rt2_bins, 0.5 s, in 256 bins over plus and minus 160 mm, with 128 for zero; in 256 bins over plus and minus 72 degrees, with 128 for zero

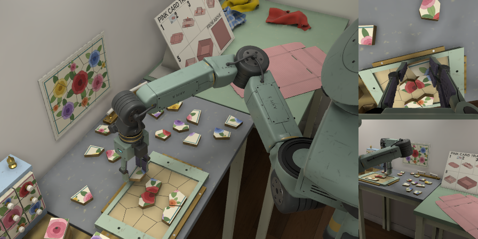R 675 54 58, 4 -1 -100, -24 -97 0, 52. Base. Camera 176 680 976, 36 -65 -67, -88 -48 -1

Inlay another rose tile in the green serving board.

0 122 125 127 129 128 125 157 128 128 128
